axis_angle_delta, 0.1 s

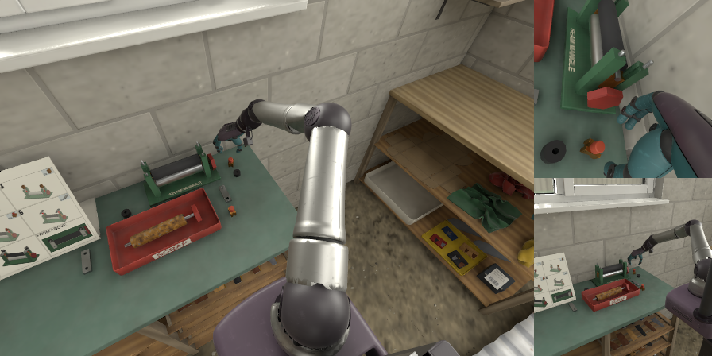R 716 -96 88, 14 -3 -99, 53 85 5, 52, tips 15 13 124, 24 81 125, 7 81 126, -10 40 66, -22 39 59. Base. Camera 11 116 803, 55 -30 -78, -47 -88 0

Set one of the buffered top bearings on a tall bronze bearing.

position: 0.0 0.0 -0.6; rotation: -0.52 0.13 -0.84 0.1; gripper: 5.2; thumb: 0.0 0.0 0.0; index: 0.0 0.1 0.0; middle: 0.0 0.1 0.0; ring: 0.0 0.0 0.0; little: 0.0 0.0 0.0
base: 0.0 0.0 0.0
